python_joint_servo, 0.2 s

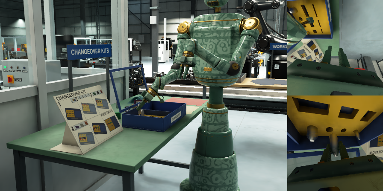R joints 23 -3 -9 60 -16 -77 94, 536 -279 97, 41 -50 -76, 78 63 1, 24. L joints 34 -4 -48 102 54 -139 100, 444 -16 307, 46 0 -89, 3 100 1, 23. Torso joints 539. Base. Camera 1948 899 504, -77 -62 -17, -63 78 -1
right.servo_j([0.409, -0.050, -0.162, 1.044, -0.276, -1.337, 1.632])
right.gripper.move(0.024)
left.servo_j([0.590, -0.075, -0.837, 1.772, 0.949, -2.418, 1.740])
left.gripper.move(0.023)
torso.move(0.539)
base.move(0.000, 0.000, 0.000)

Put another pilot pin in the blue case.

right.servo_j([0.424, -0.045, -0.174, 0.978, -0.294, -1.289, 1.655])
right.gripper.move(0.014)
base.move(0.000, 0.000, 0.001)
